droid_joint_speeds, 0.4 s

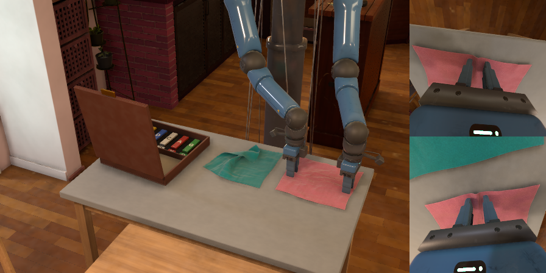R joints -36 22 58 0 -80 -34, 465 63 794, 0 0 -100, -94 34 0, 26. L joints 6 18 64 0 -82 -115, 535 259 794, 0 0 -100, 94 -34 0, 26. Torso joints 766. Base. Camera 2028 47 1875, -84 -17 -52, -18 98 -2

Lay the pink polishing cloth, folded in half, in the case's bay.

[0.00, 0.00, -0.01, 0.00, 0.01, 0.00, 0.91, 0.00, -0.02, 0.03, -0.01, 0.01, -0.02, 0.91, 0.000, 0.000, 0.000, 0.000]
